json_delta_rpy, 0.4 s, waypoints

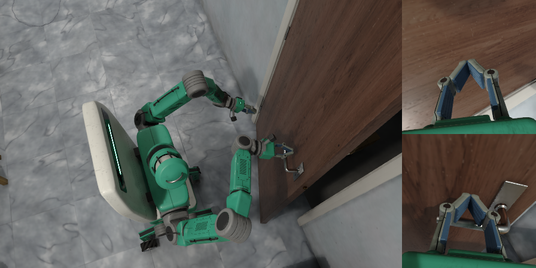R 565 -157 1053, 91 -34 -21, -35 -94 0, 0. L 607 214 736, 82 -40 -41, -37 17 -91, 0. Base. Camera 51 -498 2311, 13 39 -91, 95 -32 0

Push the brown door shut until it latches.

{"right": {"position": {"x": 52.4, "y": -18.3, "z": -21.6}, "rotation": {"roll": -0.1, "pitch": -0.3, "yaw": 2.2}}, "left": {"position": {"x": -0.1, "y": 0.0, "z": 0.0}, "rotation": {"roll": 0.3, "pitch": 0.4, "yaw": -0.6}}, "base": {"forward": 0.8, "left": 0.2, "turn_left": 0.0}}
